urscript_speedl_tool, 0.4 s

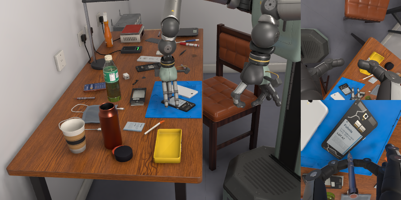R 25 710 1280, -3 100 0, 12 0 -99, 5, tips 0 -13 129, 23 81 144, 0 10 131, -23 81 144. L 266 553 884, -17 98 -8, -91 -18 -37, 26, tips 0 23 129, 23 -102 129, 0 -21 131, -23 -102 129. Base. Camera 770, -4 49 87, 100 8 0

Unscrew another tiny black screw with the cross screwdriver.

speedl(in_tool([0.009, -0.001, 0.000, -0.08, -0.01, -2.23]), a=5) # right
rq_move(255) # right
set_thumb([0.000, 0.000, 0.000]) # right
set_index([0.000, 0.000, 0.000]) # right
set_middle([0.000, 0.000, 0.000]) # right
set_ring([0.000, 0.000, 0.000]) # right
speedl(in_tool([0.000, 0.000, 0.000, 0.00, 0.00, 0.00]), a=5) # left
rq_move(201) # left
set_thumb([0.000, 0.000, 0.000]) # left
set_index([0.000, 0.000, 0.000]) # left
set_middle([0.000, 0.000, 0.000]) # left
set_ring([0.000, 0.000, 0.000]) # left
set_base([0.000, 0.000, 0.000])
